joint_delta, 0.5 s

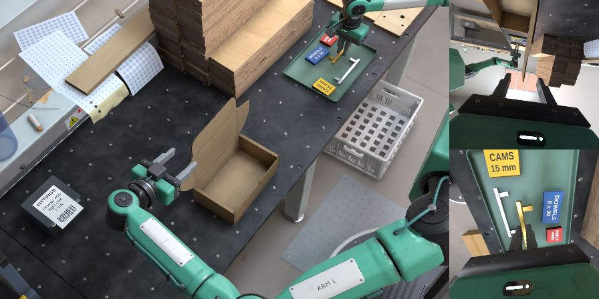R joints 36 66 -46 111 69 -89 -46, 495 -393 917, 1 1 -100, 99 -12 1, 9. L joints 63 51 -59 70 146 -84 94, 648 289 1103, -11 -96 -26, 99 -11 0, 56. Torso joints 701. Base. Camera 168 876 2308, 28 -46 -84, -87 -50 -2

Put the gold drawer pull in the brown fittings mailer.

R575379479553480381633491 L500500500501500500500500 B500500500
